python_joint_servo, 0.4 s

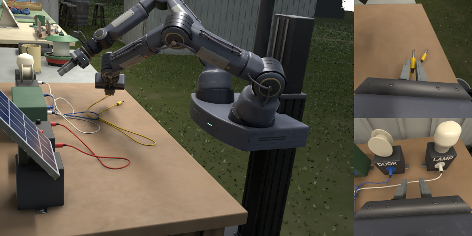R joints 34 37 13 88 24 4 119, 647 -420 119, 77 0 -64, 0 -100 0, 30. L joints -22 74 18 65 22 41 88, 474 -272 71, -19 -74 -64, -97 25 0, 13. Torso joints 511. Base. Camera 858 1315 502, -38 -87 -30, -92 37 9
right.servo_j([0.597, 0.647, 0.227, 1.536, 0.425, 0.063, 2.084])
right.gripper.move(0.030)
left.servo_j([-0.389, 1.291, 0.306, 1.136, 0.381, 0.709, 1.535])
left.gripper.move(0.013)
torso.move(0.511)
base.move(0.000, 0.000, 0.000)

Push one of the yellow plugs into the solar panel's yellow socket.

left.servo_j([-0.179, 1.098, 0.338, 1.487, 0.474, 0.441, 1.474])
left.gripper.move(0.000)
